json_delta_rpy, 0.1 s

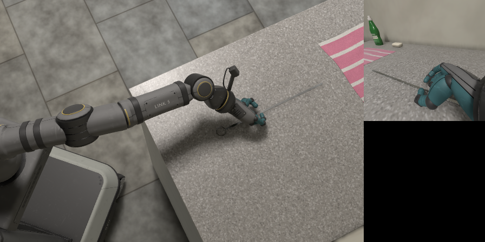R 423 -641 17, 54 -47 -70, -66 -75 0, 9, tips 15 24 90, 15 55 91, 5 36 62. Camera -15 -547 1178, 28 8 -96, 32 -95 1

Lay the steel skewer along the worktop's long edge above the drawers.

{"arm": {"position": {"x": -0.6, "y": 0.5, "z": -0.4}, "grip": 0.12}}
